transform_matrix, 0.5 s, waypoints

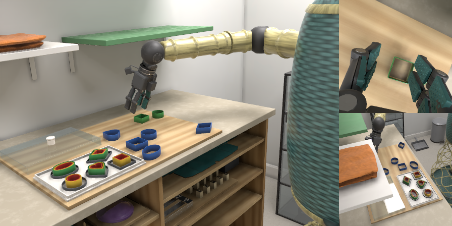R 821 -209 86, 41 -2 -91, -8 -100 -1, 58. Camera 47 834 469, 49 -82 -31, -86 -50 -4
matrix: 0.909 -0.083 0.408 0.821 -0.081 -0.996 -0.021 -0.209 0.409 -0.014 -0.913 0.086; gripper: 0.058

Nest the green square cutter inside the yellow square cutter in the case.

matrix: 0.907 -0.134 0.399 0.826 -0.121 -0.991 -0.058 -0.230 0.403 0.004 -0.915 0.074
